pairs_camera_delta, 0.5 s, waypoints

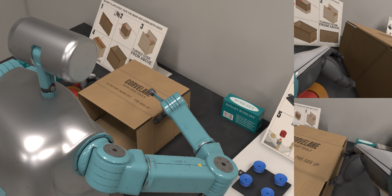R 73 63 1556, -40 46 79, 72 -37 59, 83, tips 15 -2 124, 21 96 125, 4 95 125. L -203 -10 1797, 52 84 -14, -72 34 -61, 83, tips 15 2 124, 21 -95 125, 4 -96 125. Base. Camera 1984, 0 -77 -64

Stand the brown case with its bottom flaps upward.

R: position x=+20 y=+48 z=+17 rotation rx=+1.8 ry=-11.5 rz=+22.5 grip=+1 thumb thumb_x=+0 thumb_y=+0 thumb_z=+0 index index_x=+0 index_y=+0 index_z=+0 middle middle_x=+0 middle_y=+0 middle_z=+0 | L: position x=+22 y=-13 z=-15 rotation rx=-13.6 ry=-8.8 rz=+3.0 grip=+1 thumb thumb_x=+0 thumb_y=+0 thumb_z=+0 index index_x=+0 index_y=+0 index_z=+0 middle middle_x=+0 middle_y=+0 middle_z=+0
